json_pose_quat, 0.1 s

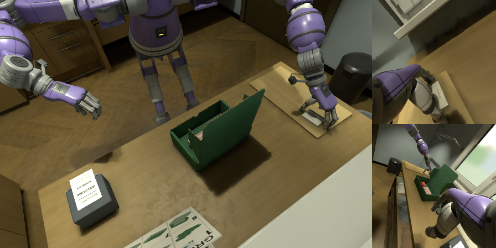R 388 -345 198, 9 15 -98, 48 86 17, 42, tips 15 18 124, 21 75 125, 4 75 125, -12 76 121. L 600 424 26, 0 0 -100, -95 -30 0, 92, tips 15 7 124, 24 -101 125, 6 -100 125, -10 -40 66. Base. Camera 954 -159 722, -59 14 -79, 33 94 -9
{"right": {"position": [0.388, -0.345, 0.198], "rotation": [0.023, 0.250, 0.964, 0.085], "gripper": 0.042, "thumb": [0.015, 0.018, 0.124], "index": [0.021, 0.075, 0.125], "middle": [0.004, 0.075, 0.125], "ring": [-0.012, 0.076, 0.121]}, "left": {"position": [0.600, 0.424, 0.026], "rotation": [0.000, -0.806, 0.592, 0.000], "gripper": 0.092, "thumb": [0.015, 0.007, 0.124], "index": [0.024, -0.101, 0.125], "middle": [0.006, -0.100, 0.125], "ring": [-0.010, -0.040, 0.066]}, "base": [0.000, 0.000, 0.000]}

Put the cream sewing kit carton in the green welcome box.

{"right": {"ring": [-0.013, 0.076, 0.121]}, "left": {"gripper": 0.084, "thumb": [0.015, 0.003, 0.124], "index": [0.024, -0.096, 0.125], "middle": [0.006, -0.095, 0.125]}}
